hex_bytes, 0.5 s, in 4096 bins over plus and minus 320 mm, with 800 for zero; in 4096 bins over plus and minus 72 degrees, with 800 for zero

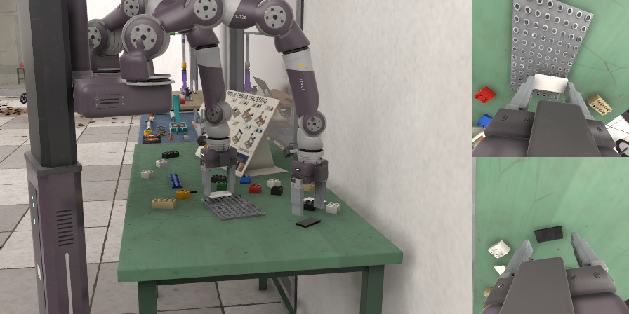R 187 433 1354, -1 100 0, -71 -1 -70, 80. L -50 432 1516, 0 100 -1, -91 0 -42, 63. Base. Camera 480, 0 22 98, 100 0 0

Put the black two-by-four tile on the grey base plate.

7FD7FD80380080080026280381882480980086C6FA800800800
